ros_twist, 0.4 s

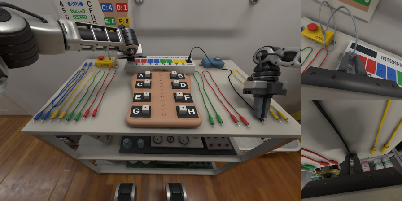R 367 -407 16, -64 3 -77, -5 -100 0, 10. L 702 108 79, 75 14 -64, 19 -98 0, 20. Base. Head 0 46. Camera 121 0 344, 70 0 -72, 0 -100 0

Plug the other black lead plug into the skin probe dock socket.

right_twist: {linear: {x: 0.035, y: 0.006, z: 0.124}, angular: {x: -0.02, y: -0.26, z: 0.04}}
right_gripper: {position: 0.000}
left_twist: {linear: {x: -0.070, y: 0.010, z: 0.094}, angular: {x: -0.06, y: 0.27, z: -0.01}}
left_gripper: {position: 0.020}
cmd_vel: {linear: {x: 0.000, y: 0.000}, angular: {z: 0.000}}
head: {pan: 0.00, tilt: 0.00}
